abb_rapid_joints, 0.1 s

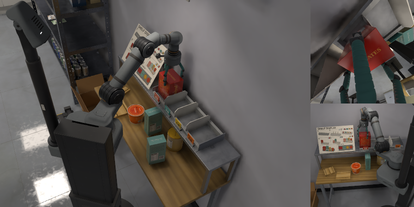R joints 5 28 43 64 -24 86 -10, 601 -257 394, 1 1 -100, -75 -67 -2, 116. Torso joints 942. Base. Camera -815 -454 1512, 72 14 -68, 23 -97 4
MoveAbsJ [5.2,27.6,42.9,64.4,-24.2,86.4,-10.0], vmax, fine, tool0;
g_MoveTo 116.2;
Set_torso [941.6];
Set_base [0.0,0.0,0.0];

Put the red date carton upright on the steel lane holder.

MoveAbsJ [5.0,28.0,43.1,64.9,-23.8,85.5,-9.9], vmax, fine, tool0;
g_MoveTo 126.3;
